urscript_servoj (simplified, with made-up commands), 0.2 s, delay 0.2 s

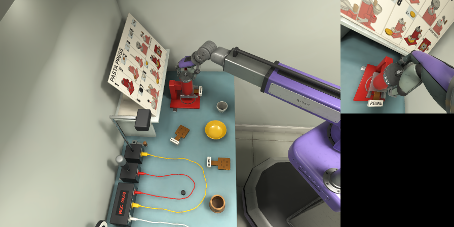R joints -24 90 156 8 -54 -13, 712 336 988, -1 0 -100, 82 57 -1, 62, tips 14 10 122, 24 87 123, 6 86 123, -8 30 72, -17 31 63. Torso joints 695. Base. Camera -31 706 1992, 50 -16 -85, -48 -87 -12
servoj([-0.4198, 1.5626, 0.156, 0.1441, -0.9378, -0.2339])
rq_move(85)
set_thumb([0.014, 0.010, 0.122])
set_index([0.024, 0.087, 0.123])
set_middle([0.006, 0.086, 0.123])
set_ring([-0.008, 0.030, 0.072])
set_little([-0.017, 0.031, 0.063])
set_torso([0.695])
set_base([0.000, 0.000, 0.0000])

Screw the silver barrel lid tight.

servoj([-0.5631, 1.5616, 0.170, -0.4957, -1.1304, 0.9176])
rq_move(125)
set_thumb([0.017, 0.030, 0.119])
set_index([0.023, 0.079, 0.124])
set_middle([0.006, 0.074, 0.121])
set_ring([-0.008, 0.028, 0.066])
set_little([-0.016, 0.030, 0.059])
set_base([0.000, 0.000, -0.0001])
